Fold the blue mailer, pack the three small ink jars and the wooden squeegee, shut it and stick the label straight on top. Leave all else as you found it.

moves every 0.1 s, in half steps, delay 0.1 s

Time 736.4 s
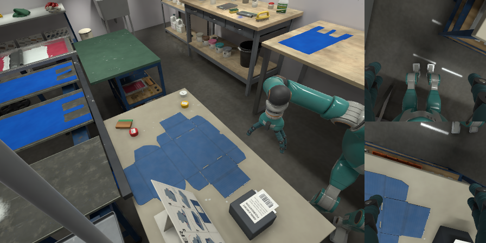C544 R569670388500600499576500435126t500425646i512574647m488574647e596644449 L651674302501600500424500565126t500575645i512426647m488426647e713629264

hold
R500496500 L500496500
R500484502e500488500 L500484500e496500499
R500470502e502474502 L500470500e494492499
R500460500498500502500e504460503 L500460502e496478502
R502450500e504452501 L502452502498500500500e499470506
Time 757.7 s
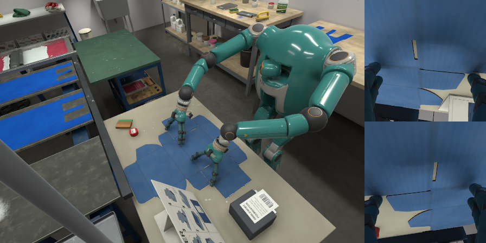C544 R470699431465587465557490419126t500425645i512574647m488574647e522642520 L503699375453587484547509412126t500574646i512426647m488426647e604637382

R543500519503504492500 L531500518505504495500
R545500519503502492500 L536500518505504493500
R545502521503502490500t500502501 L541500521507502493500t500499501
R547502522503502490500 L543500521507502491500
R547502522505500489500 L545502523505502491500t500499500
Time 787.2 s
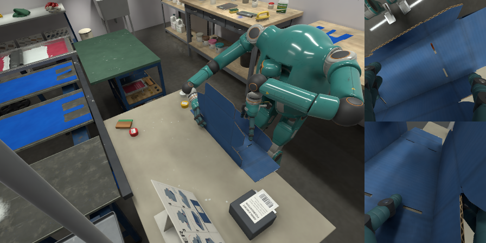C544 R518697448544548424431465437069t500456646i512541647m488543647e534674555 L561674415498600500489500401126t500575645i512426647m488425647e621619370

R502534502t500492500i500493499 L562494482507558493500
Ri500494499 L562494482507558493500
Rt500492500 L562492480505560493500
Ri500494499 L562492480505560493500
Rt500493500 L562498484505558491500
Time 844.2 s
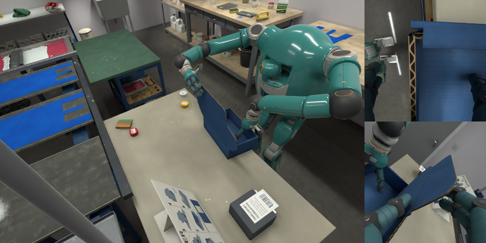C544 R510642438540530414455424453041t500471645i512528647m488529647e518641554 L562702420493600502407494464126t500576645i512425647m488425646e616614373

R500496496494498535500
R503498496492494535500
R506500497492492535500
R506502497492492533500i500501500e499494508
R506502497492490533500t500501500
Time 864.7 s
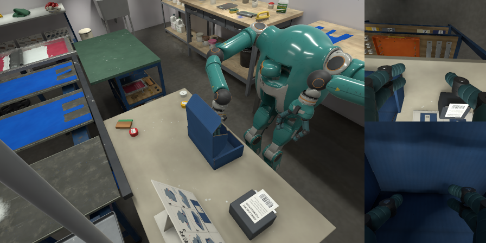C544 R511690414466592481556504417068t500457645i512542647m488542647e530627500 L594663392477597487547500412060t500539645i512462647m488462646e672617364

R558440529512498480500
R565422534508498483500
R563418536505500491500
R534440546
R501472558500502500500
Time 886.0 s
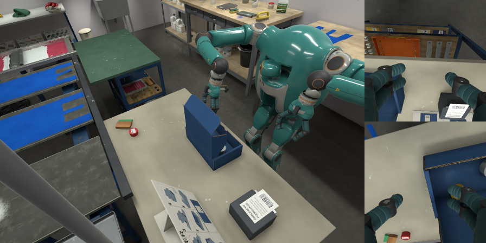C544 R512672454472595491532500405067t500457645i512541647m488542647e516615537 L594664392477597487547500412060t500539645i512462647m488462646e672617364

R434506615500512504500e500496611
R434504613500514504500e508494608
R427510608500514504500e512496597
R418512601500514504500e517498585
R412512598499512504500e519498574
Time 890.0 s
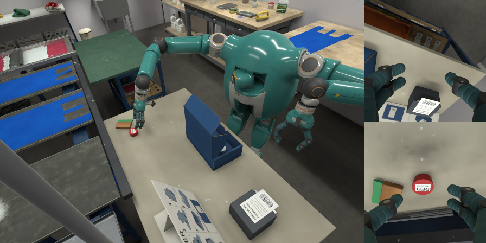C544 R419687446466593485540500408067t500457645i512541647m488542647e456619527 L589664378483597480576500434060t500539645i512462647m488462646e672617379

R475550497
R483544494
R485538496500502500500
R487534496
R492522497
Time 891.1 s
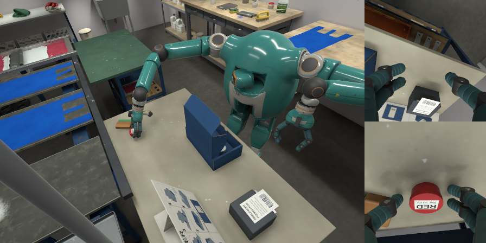C544 R413700444466593485540500408064t500459645i512540647m488540647e456626522 L589664378483597480576500434060t500539645i512462647m488462646e672617379

Rt500512500i500488500m500488500
Rt500503500i500498500m500498500
Rt500507499i500495499m500494499
Rt500514496i500491497m500489497
Rt500517495i500488497m500486497
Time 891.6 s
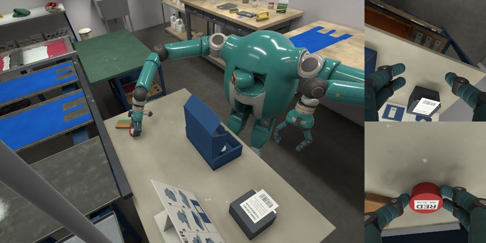C544 R413700444466593485540500408043t500469645i512529646m488531647e456626522 L589664378483597480576500434060t500539645i512462647m488462646e672617379

Rm500486496
Rt500517495i500488497m500483496
hold
hold
R502468500
R510436503
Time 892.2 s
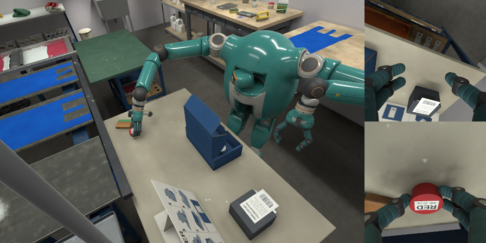C544 R413700444466593485540500408040t500471645i512527646m488530646e456626522 L589664378483597480576500434060t500539645i512462647m488462646e672617379

R539434503
R571450503e501464524
R599460506e503466524
R620464507
R630466508500498500500
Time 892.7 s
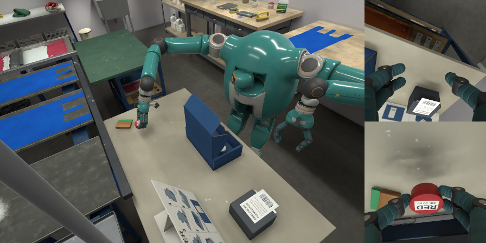C544 R428685445465593485540500408040t500471645i512527646m488530646e456617528 L589664378483597480576500434060t500539645i512462647m488462646e672617379

R632474512502496498500
R631474514
R631474514502498498500
R632476512502496498500
R632476510e499490444
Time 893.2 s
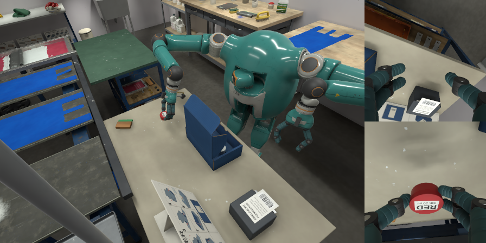C544 R463676449466593484542500409040t500471645i512527646m488530646e456613528 L589664378483597480576500434060t500539645i512462647m488462646e672617379

R628480492502498500500e499494413
R625486472502496500500
R621490451502496498500
R617494435502496498500
R616496429500496498500e558484356
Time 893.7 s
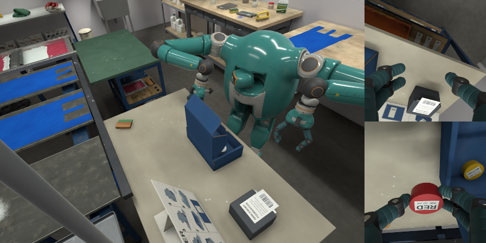C544 R501671443466593483545500411040t500471645i512527646m488530646e462614493 L589664378483597480576499434060t500539645i512462647m488462646e671617379

R610498426500496498500e570472368
R585502409e573490390
R561510390e569510409
R545508390e565508427
R532516405
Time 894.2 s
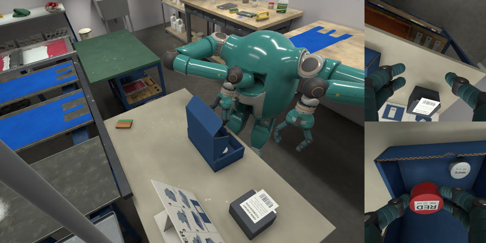C544 R526672418467593483547501412040t500471645i512527646m488530646e482612464 L589664378483597480576499434060t500539645i512462647m488462646e671617379

R501532427
R467554450
R453560464
R454556472
R457552475
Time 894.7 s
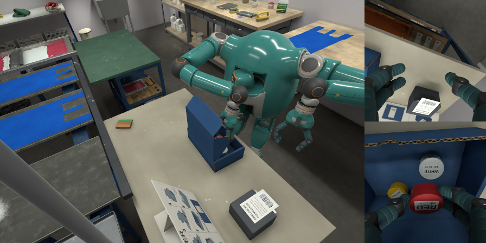C544 R524682403467593483547501412040t500471645i512527646m488530646e485618460 L588664378483597480576500434060t500539645i512462647m488462646e672617379

R461548481e489536511
R474540489
R487532496
R494530497
R496530499
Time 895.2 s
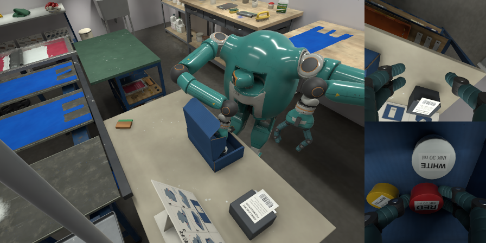C544 R515695398467593483547500412040t500471645i512527646m488530646e483627462 L589664378483597480576500434060t500539645i512462647m488462646e672617379

R498520500
hold
hold
hold
Rt500513497i500492499m500488498
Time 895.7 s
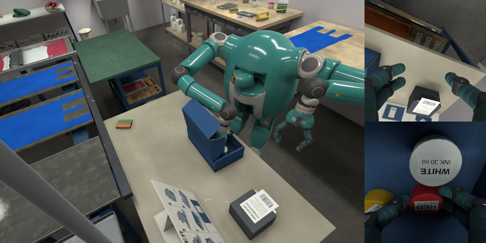C544 R515699398467593482547500412040t500471645i512527646m488530646e483629462 L589664378483597480576500434060t500539645i512462647m488462646e672617379

Rt500504499i500497499m500496499
Rt500499500i500501500m500501500
Rt500498500i500502500m500502500
Rt500497500i500503500m500503500
Rt500496500i500504500m500504500
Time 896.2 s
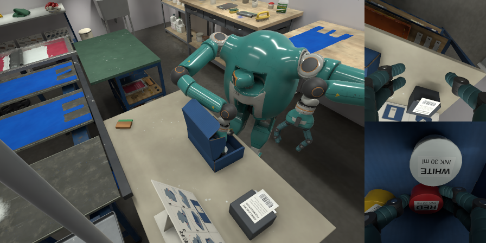C544 R515699398467593482547500412045t500468645i512528646m488532646e483629462 L589664378483597480576500434060t500539645i512462647m488462646e672617379

Rt500495500i500508500m500505500
Ri500509501m500503500
Ri500509501m500501500
Ri500507501
Ri500506501
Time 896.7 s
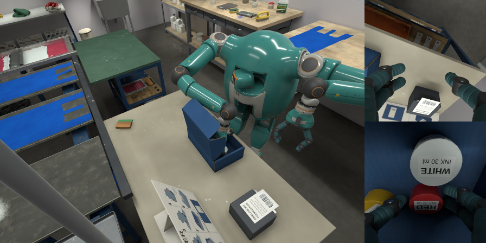C544 R515699398468593483547500412055t500463645i512536646m488536646e483629462 L589664378483597480576500434060t500539645i512462647m488462646e672617379

hold
hold
R500480500t500491500i500512500m500509500
R502458500t500482500i500523499m500517500
R510456503i500516499m500517500
R519464510t500489500i500507499
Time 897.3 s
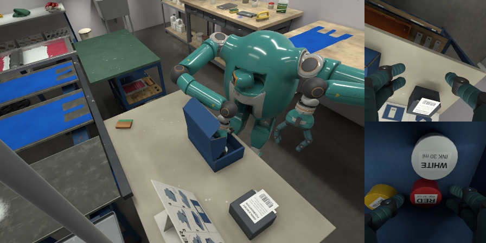C544 R515693398467593482547500412080t500452645i512553647m488547647e483625462 L588664378483597480576500434060t500539645i512462647m488462646e672617379

R537456522i500499500
R548440532
R549426556
R540422578i500499500e489452511
R511442587e475444529
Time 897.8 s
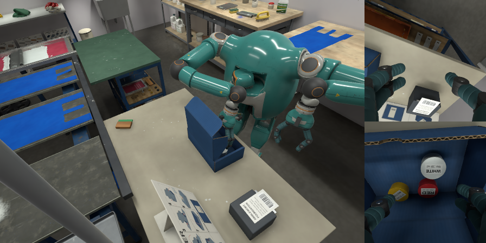C544 R526677409467593482547500412092t500445645i512555646m488554647e482616463 L589664378483597480576500434060t500539645i512462647m488462646e672617379

R481470591e460448547
R456490602502504500500e444468570
R437500611502506500500e433488589
R415502595503512494500e428496616
R395506578506520487500
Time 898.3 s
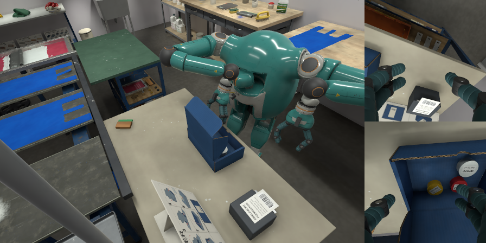C544 R516671436467593483545499411092t500445645i512554646m488554647e466609484 L589664378483597480576500434060t500539645i512462647m488462646e672617379

R383504567508524483500
R383506561508526483500
R379506547505524489500
R374506536503520494500m500499500
R370508526502516498500
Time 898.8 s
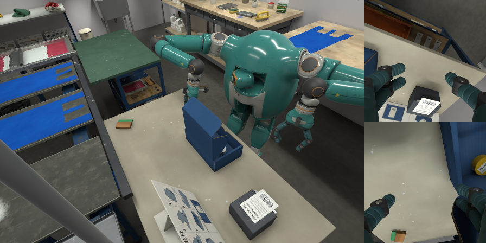C544 R484672452478597494524500403093t500445645i512554646m488555646e457609522 L589664378483597480575500434060t500539645i512462647m488462646e672617379

R369508518500514500500
R369508516500514502500
R369508516500514502500
R369508515500516502500
R369508515498516502500
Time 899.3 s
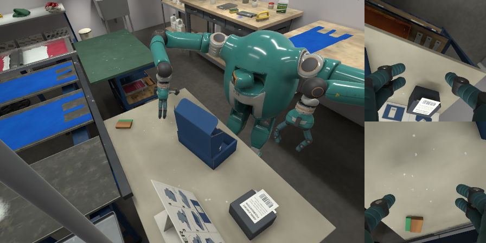C544 R451674456478598498512500401092t500445645i512554646m488554646e457609533 L589664378483597480576500434060t500539645i512462647m488462646e672617379

R369508516498514502500
R371508516500512502500
R377508514500512502500
R382508511498514502500e495512460
R404506508498510502500
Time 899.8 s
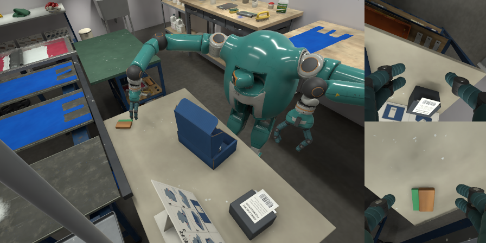C544 R412677461478598501497500400092t500445645i512554646m488554646e456614527 L589664378483597480576500434060t500539645i512462647m488462646e672617379

R432504505500508502500
R466502500
R490500497
hold
hold
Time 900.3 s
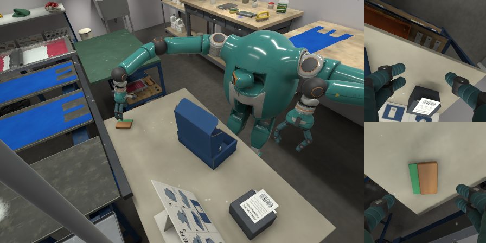C544 R399678462478598502492500400092t500445645i512554646m488554646e456615522 L589664378483597480576500434060t500539645i512462647m488462646e672617379

hold
hold
R496524502500498500500
R493548505
R491562505500498500500
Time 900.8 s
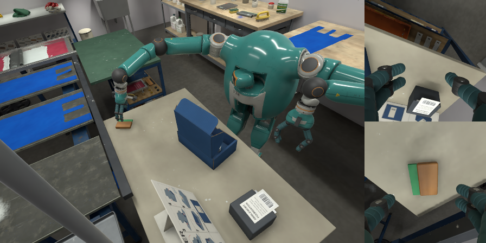C544 R398683463478598502493500400092t500445645i512554646m488554646e456618522 L589664378483597480576500434060t500539645i512462647m488462646e672617379

R490562503500496500500
R490554503
R490546501
R490540501
R492536501
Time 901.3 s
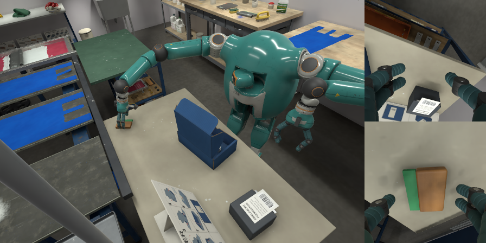C544 R396697463478598502495500400092t500445645i512554646m488554646e456625519 L589664378483597480576500434060t500539645i512462647m488462646e672617379

R494522501
hold
hold
hold
R500502500
R500504500
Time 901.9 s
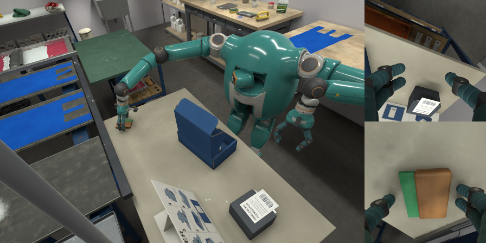C544 R395700463478598502495500400092t500445645i512554646m488554646e456627518 L589664378483597480576500434060t500539645i512462647m488462646e672617379

R500506500
R500506500
R500500500
hold
hold
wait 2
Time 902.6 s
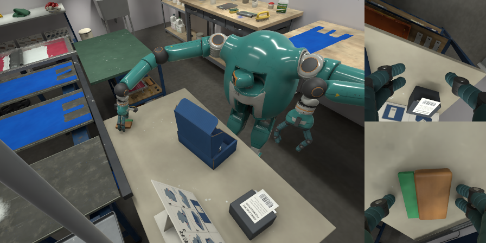C544 R395701463478598501495500400092t500445645i512554646m488554646e456627518 L589664378483597480576500434060t500539645i512462647m488462646e672617379

Ri500499501
Rt500503500i500496501m500496500
R500500500500500502500t500511500i500487500m500488500
Rt500512500i500488500m500488500
Ri500489500m500488500
Rt500505500i500488500m500488500
Rt500503500i500489500m500495500
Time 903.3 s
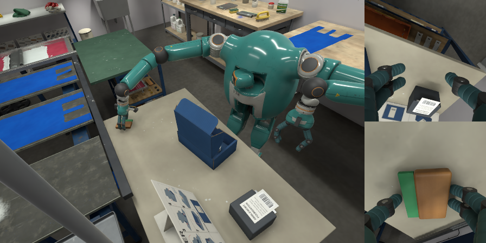C544 R395700463477597501495500400069t500456645i512543647m488541646e456627519 L589664378483597480576500434060t500539645i512462647m488462646e672617379

R500500502500500500500t500494500i500495500m500501500
Rt500499500i500499500m500498500
R500502500t500507499i500495499m500492499
Rt500517498i500487498m500486498
Rt500518498i500485498m500485498
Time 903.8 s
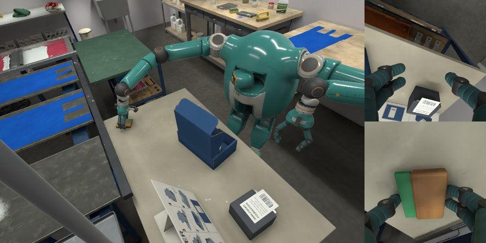C544 R395700463477597501495500400064t500456645i512538646m488537646e456627519 L589664378483597480576500434060t500539645i512462647m488462646e672617379

Rt500519498i500484498m500484498
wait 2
R502470500m500484497
R510442501
R534434500500498500500
R564446500500494500500
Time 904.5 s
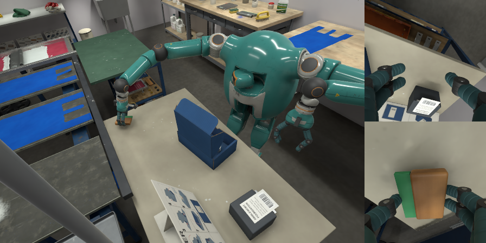C544 R399691463477597501495500400062t500456645i512536647m488536647e456622523 L588664378483597480576500434060t500539645i512462647m488462646e672617379

R593454500500490500500
R615460502500488498500
R627464500500486498500
R629468500502484498500e511464541
R628472496502480498500
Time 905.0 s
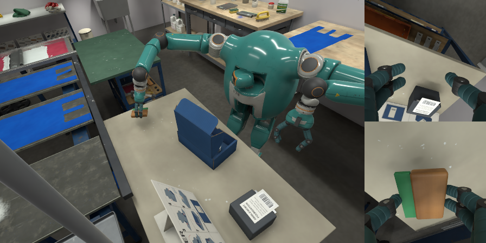C544 R426681464476597498506500400062t500456645i512536647m488536647e457614537 L589664378483597480576500434060t500539645i512462647m488462646e672617379

R630476494500476498500
R632480491500472498500
R632480491502472498500
R630480492502472498500
R629480488502472498500
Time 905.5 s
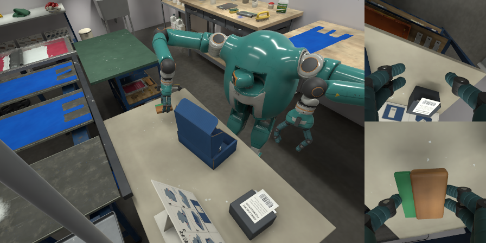C544 R461674463477597493529500404062t500456645i512536647m488536647e459609541 L589664378483597480576500434060t500539645i512462647m488462646e672617379

R623484468500470498500e488504437
R612492448500470498500e488508405
R604496426502470498500e491514378
R596500415502470498500e501518365
R584504413500474498500e514520371
